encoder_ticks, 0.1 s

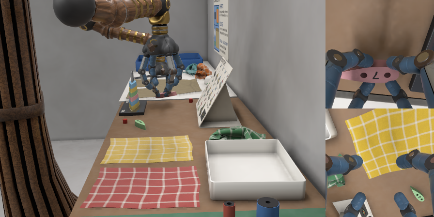R joints 93 55 -118 130 46 -94 -56, 420 -331 259, 0 0 -100, -17 99 0, 85, tips 0 -52 179, 51 0 179, 0 52 179, -52 0 179. L joints 61 43 -100 80 44 -75 64, 621 316 71, 1 0 -100, -83 -56 -1, 39, tips 0 29 177, 31 2 177, -3 -29 178, -30 -1 178. Torso joints 639. Base. Camera 3 -1629 522, 29 92 -26, 95 -31 -4
3106,2674,701,3524,2570,983,1417,85,0,-52,179,51,0,179,0,52,179,-52,0,179,2746,2540,905,2962,2546,1191,2771,39,0,29,177,31,2,177,-3,-29,178,-30,-1,178,639,0,0,2048

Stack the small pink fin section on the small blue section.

3106,2674,700,3523,2569,983,1416,85,0,-52,179,52,0,179,0,52,179,-52,1,179,2755,2564,894,3000,2569,1168,2714,24,0,17,171,13,-6,168,4,-9,167,-11,5,168,639,0,0,2048
